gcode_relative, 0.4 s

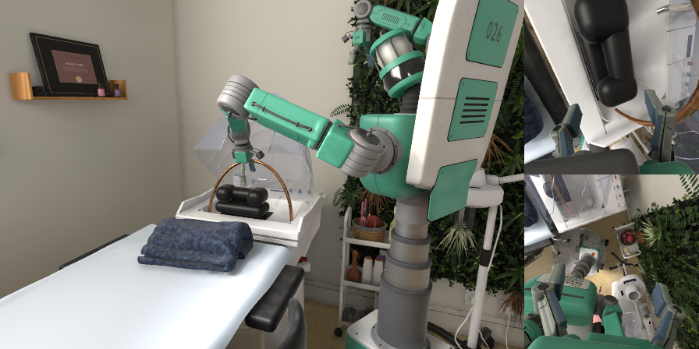R 407 -241 785, 0 0 -100, 0 -100 0, 116. L 604 219 328, 17 -29 -94, 47 -82 34, 92. Base. Camera -500 1002 637, 77 -60 -22, -61 -79 0

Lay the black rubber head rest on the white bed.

T1 G91 G1 X0.4 Y-0.3 Z-0.1
T2 G91 G1 X56.0 Y-16.2 Z-45.8 A5.7 B3.6 C0.7 S91.7
